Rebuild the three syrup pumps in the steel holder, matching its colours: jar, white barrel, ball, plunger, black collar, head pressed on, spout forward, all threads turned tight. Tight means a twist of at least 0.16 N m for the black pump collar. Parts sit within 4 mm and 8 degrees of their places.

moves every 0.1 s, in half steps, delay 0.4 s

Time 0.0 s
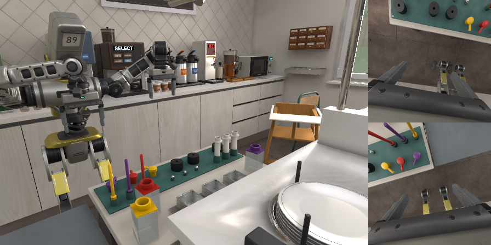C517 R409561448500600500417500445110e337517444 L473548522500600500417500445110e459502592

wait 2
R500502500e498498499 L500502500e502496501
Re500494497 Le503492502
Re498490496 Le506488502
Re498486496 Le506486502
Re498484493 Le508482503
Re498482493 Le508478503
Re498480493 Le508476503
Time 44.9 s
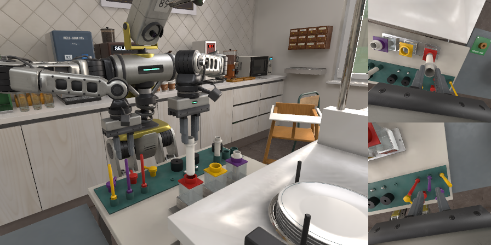C517 R450579420500600500420500441030e380511409 L502560405500600500420500440024e528511472

R500506500500500500470 L500570500
R500500500 L500574500
L500566500
L500548500
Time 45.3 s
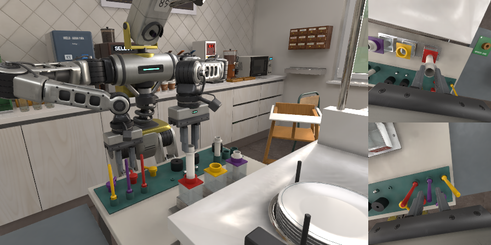C517 R450589421500600500420500440016e382514408 L502570405500600500420500440024e528517472

L499532502
L500514500
L500504500
hold
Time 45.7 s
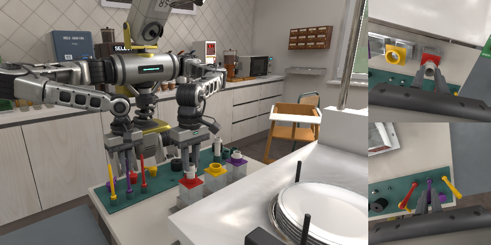C517 R450589421500600500420500440009e382514408 L502584406500600500420500440024e527524473

hold
L500502500500500500516
hold
hold
hold
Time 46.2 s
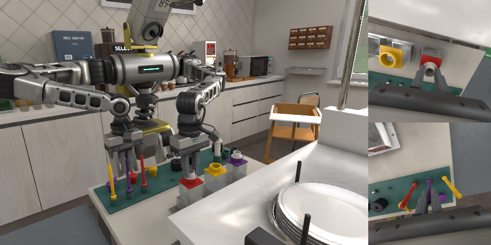C517 R450589421500600500420500440009e382514408 L502586406500600500420500440024e527525473

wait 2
L500492500
L500480500
R500492500 L502474507500500500503e515480504
R500478500 L510474520
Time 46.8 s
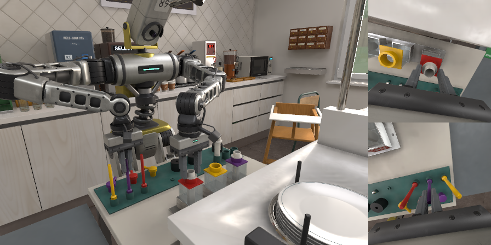C517 R450589421500600500420500440009e382514408 L502586406500600500420500440040e527525473

R504460501 L518476542
R510446500 L527482566
R530440500 L535490583
R560442501 L539494591
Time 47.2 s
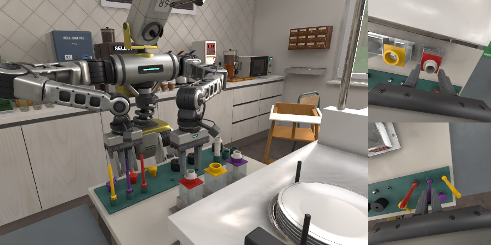C517 R450586420500600500420500440009e381513408 L503581409500600500420500440043e531522474

R586450501e587468476 L539496593e578498569
R599456503e602468480 L539498596e572496574
R605462505e605474485 L538500598e566498574
R605468508e605480495 L538500598e559498581
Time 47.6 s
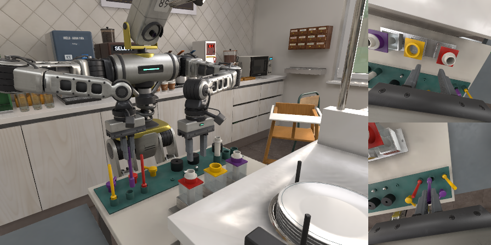C517 R459573421500600500420500440009e387508406 L510578426501600499420500440043e548522485

R605470511 L540500595
R607470512 L540500595
R607472515 L540502595
R606474519 L539500596
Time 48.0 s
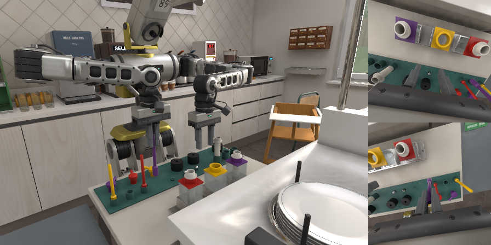C517 R481566422499600500420500440009e410502403 L519578447500600499420500440043e563521501

R604474523 L537500592
R603474524 L535502588
R602474526 L529506573
R604474530 L521508552
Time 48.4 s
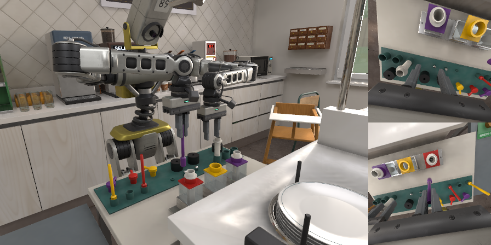C517 R505560425499600501420500440009e432500407 L527578468500600499420500440043e572521521

R601476530 L512510530
R596478529 L506510512
R580484527 L502510501
R560492521 L501508498
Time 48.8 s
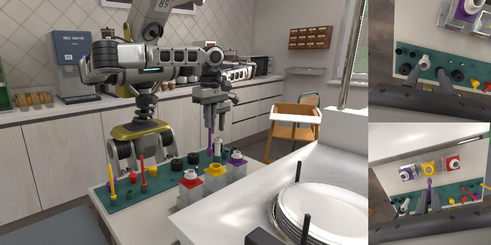C517 R524554431499600501420500440009e453499418 L532579481500600499420500440043e575521539

R534500511 L500504500
R515508504 L500502500
R504510498
R500508497
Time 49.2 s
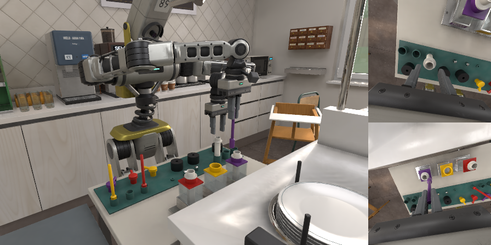C517 R541551437499600501420500440009e470500433 L533581482500600500420500440043e575521541

hold
R500502500
R500502500
hold
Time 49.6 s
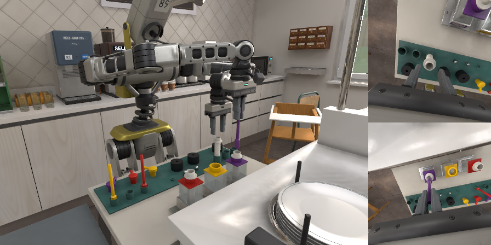C517 R543553437500600500420500440009e471501435 L533581482500600500420500440043e575522541

hold
hold
R500508500
R502516501
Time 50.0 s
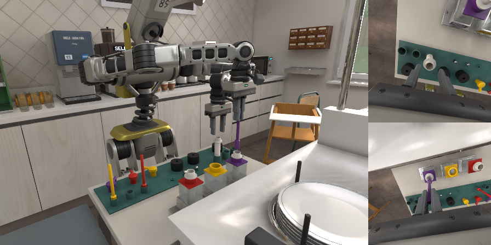C517 R543553437500600500420500440009e471502435 L533581482500600500420500440043e575522541

R502522501
R502524501
R500532500
R500542500
R500560500
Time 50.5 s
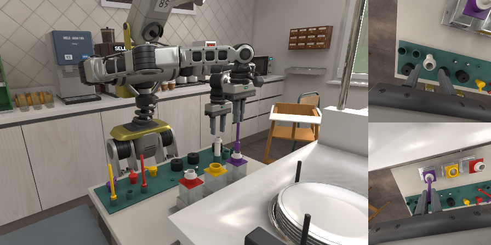C517 R543557437500600500420500440009e471503435 L533581482500600500420500440043e575522541

R500576500
R500576500
R500568500
R500556500
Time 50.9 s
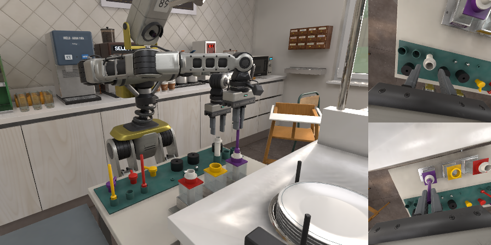C517 R543564437500600500420500440009e471507434 L533581482500600500420500440043e575522541

R500544500
R500536500
R500530500
R500528500
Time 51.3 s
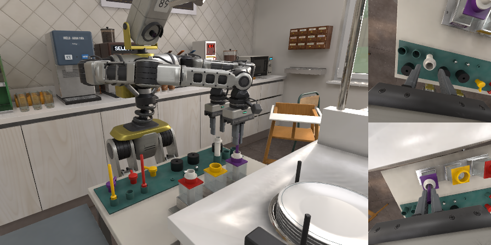C517 R543579437500600500420500440009e472514434 L533581482500600500420500440043e575522541

hold
hold
hold
R500514500
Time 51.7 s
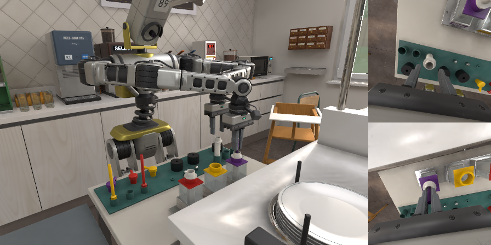C517 R543580437500600500420500440009e472516435 L533581482500600500420500440043e575521541

R500504500
R500502500 L501500498
R500502500500500500516
hold
hold
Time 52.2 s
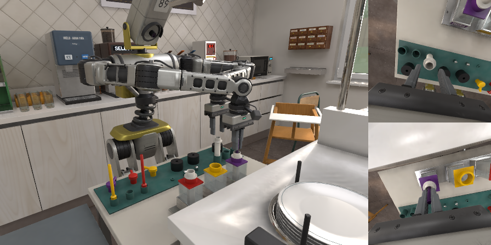C517 R544580437500600500420500440009e472516435 L533581482500600500420500440043e575522541

hold
hold
hold
R500498500
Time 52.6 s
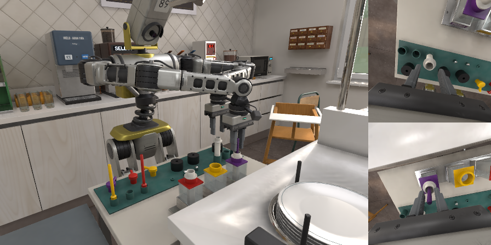C517 R543580437500600500420500440025e472516435 L533581482500600500420500440043e575522541

R500488500
R500474500
R500456500
R497446500500500500505
R489456504
R479476511
R460498519e467482461
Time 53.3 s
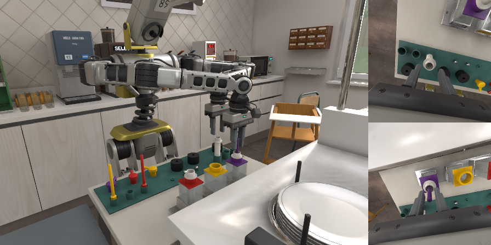C517 R543576437500600500420500440025e472513434 L533581482500600500420500440043e575522541

R441514527e457484451
R423528531
R411538533
R410542529500500500500
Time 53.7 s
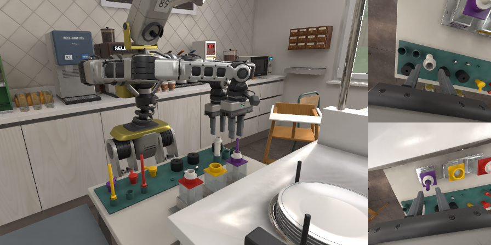C517 R540568439500600500420500440030e467508429 L533581482500600500420500440043e575522541

R409542523
R408542517
R407546512
R409550506
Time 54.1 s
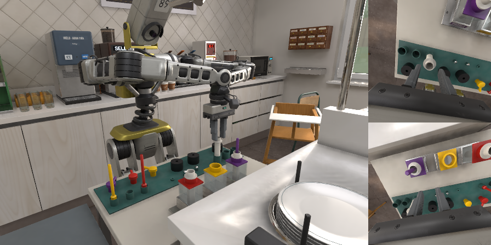C517 R523575446501600500420500440030e456507418 L533581482500600500420500440043e575522541

R413552501502502501500
R423556498
R438560498
R461554498e486520495
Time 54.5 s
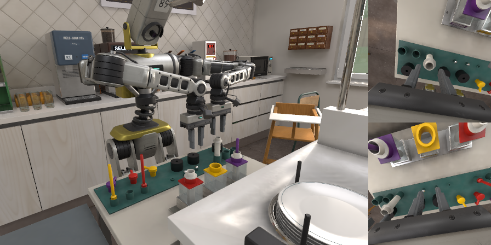C517 R501586449501600500420500440030e444510410 L533581482500600500420500440043e575522541

R481544498e497516500 Le501492498
R496528499e502516501
R498516499
R501508498
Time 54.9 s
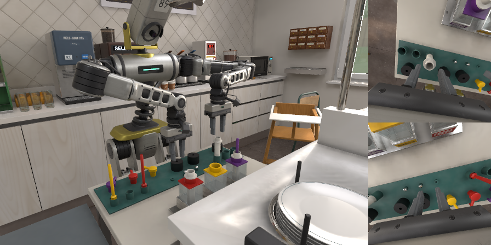C517 R488597449500600500419501441030e436515407 L533581482500600500420500440043e575522541

R501504498
R500504500
hold
hold
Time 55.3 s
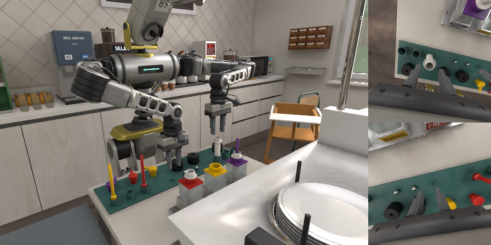C517 R487602448500600500419500441030e436517407 L533581482500600500420500440043e575520541

hold
R509502507
R519504515
R532514525
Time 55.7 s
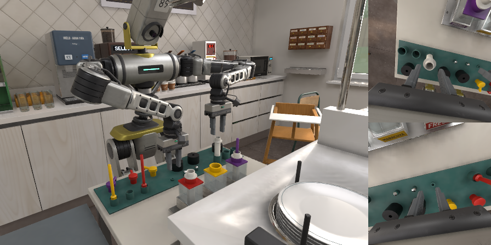C517 R487603448500600500419500441030e436518407 L533581482500600500420500440043e575520541

R542526530500498500500
R539532528
R527534521
R514530511
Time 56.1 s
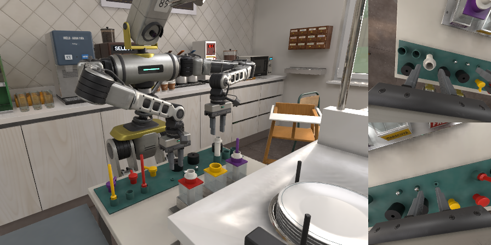C517 R491604451500600500419500441030e441519409 L533581482500600500420500440043e575520541

R505522504
R500512500
hold
hold
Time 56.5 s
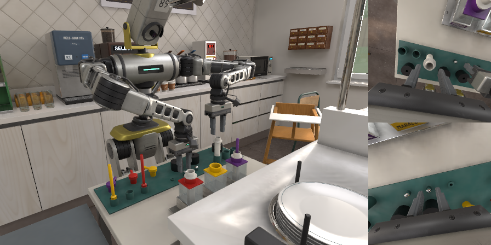C517 R497612456500600500420500440030e448525413 L533581482500600500420500440043e575520541

R501498498500500500490
hold
R500500500
hold
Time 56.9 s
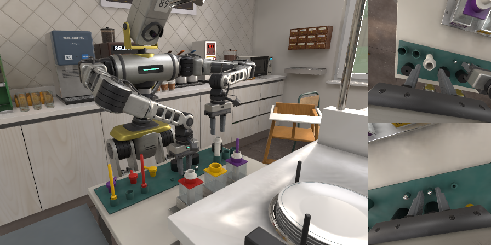C517 R497613456500600500420500440030e448526413 L533581482500600500420500440043e575520541

R500500500500500500490
R500500500
hold
hold
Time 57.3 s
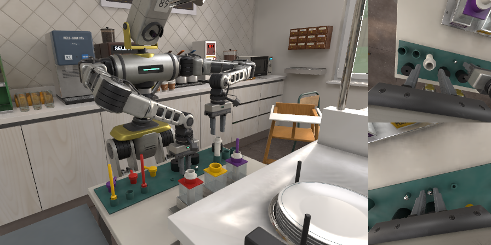C517 R497613456500600500420500440013e448526413 L533581482500600500420500440043e575520541

R500498500
R498488499
R500474497
R502454491
R503436482
R503428464
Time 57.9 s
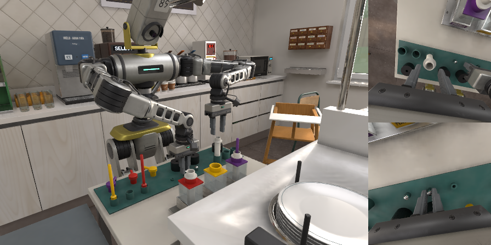C517 R497611455500600500420500440013e448525413 L533581482500600500420500440043e575520541

R505428445
R507436429
R509446421
R509456413
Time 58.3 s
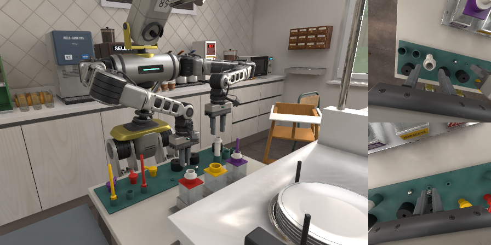C517 R498599451500600500420500440013e444517410 L533581482500600500420500440043e575520541

R509460411
R508462408
R507462409
R508466415
